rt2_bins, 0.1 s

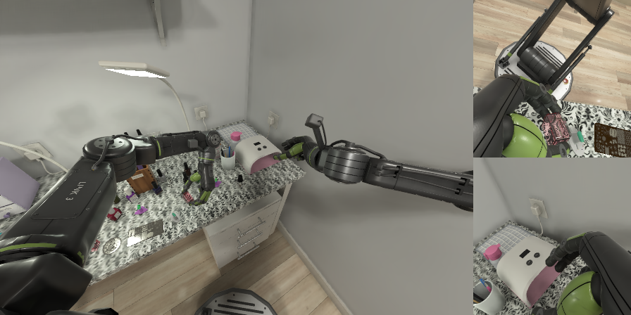R 522 -92 991, 38 66 -65, 86 -50 -1, 54, tips 15 12 125, 24 81 126, 6 82 125, -10 41 66, -22 39 59. L 406 218 841, -44 65 -62, 59 73 34, 33, tips 15 -21 124, 24 -70 125, 6 -70 125, -10 -43 56, -22 -42 50. Base. Head 7 42. Camera 106 10 1330, 73 9 -68, 12 -99 0

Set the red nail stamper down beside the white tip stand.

0 128 128 128 128 128 128 111 128 128 128 128 128 128 128 128 128 128 128 128 128 128 128 124 130 124 121 143 111 206 128 128 128 128 128 128 128 128 128 128 128 128 128 128 128 128 128 128 128 128
